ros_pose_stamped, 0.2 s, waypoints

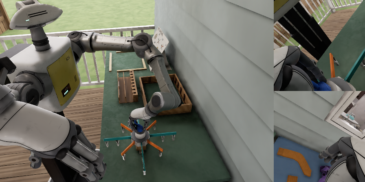R 444 -532 546, 0 0 -100, 100 0 0, 104, tips 9 -10 133, 25 112 135, 7 113 135, -11 113 131. L 490 -71 151, -1 -2 -100, 99 -16 0, 22, tips 15 -28 134, 25 -65 136, 6 -67 135, -11 -60 131. Base. Camera 614 -701 852, -16 79 -59, 98 17 -4
right_pose: {position: {x: 0.4435, y: -0.5324, z: 0.5462}, orientation: {x: -0.707, y: -0.707, z: 0.001, w: 0.001}}
right_gripper: {position: 0.1037}
right_thumb: {thumb_x: 0.0088, thumb_y: -0.0100, thumb_z: 0.1331}
right_index: {index_x: 0.0249, index_y: 0.1123, index_z: 0.1349}
right_middle: {middle_x: 0.0065, middle_y: 0.1127, middle_z: 0.1353}
right_ring: {ring_x: -0.0114, ring_y: 0.1131, ring_z: 0.1313}
left_pose: {position: {x: 0.4903, y: -0.0706, z: 0.1507}, orientation: {x: 0.761, y: 0.649, z: -0.008, w: 0.004}}
left_gripper: {position: 0.0218}
left_thumb: {thumb_x: 0.0148, thumb_y: -0.0279, thumb_z: 0.1341}
left_index: {index_x: 0.0246, index_y: -0.0650, index_z: 0.1360}
left_middle: {middle_x: 0.0063, middle_y: -0.0667, middle_z: 0.1351}
left_ring: {ring_x: -0.0113, ring_y: -0.0598, ring_z: 0.1315}
base: {forward: 0.0000, left: 0.0000, turn_left: 0.000}

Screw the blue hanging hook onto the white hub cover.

right_pose: {position: {x: 0.4435, y: -0.5318, z: 0.5464}, orientation: {x: -0.707, y: -0.707, z: 0.000, w: 0.001}}
left_pose: {position: {x: 0.4926, y: -0.0694, z: 0.1509}, orientation: {x: 0.965, y: 0.261, z: -0.002, w: 0.002}}
left_gripper: {position: 0.0066}
left_thumb: {thumb_x: 0.0128, thumb_y: -0.0408, thumb_z: 0.1314}
left_index: {index_x: 0.0241, index_y: -0.0571, index_z: 0.1329}
left_middle: {middle_x: 0.0070, middle_y: -0.0626, middle_z: 0.1341}
base: {forward: 0.0000, left: 0.0001, turn_left: 0.000}
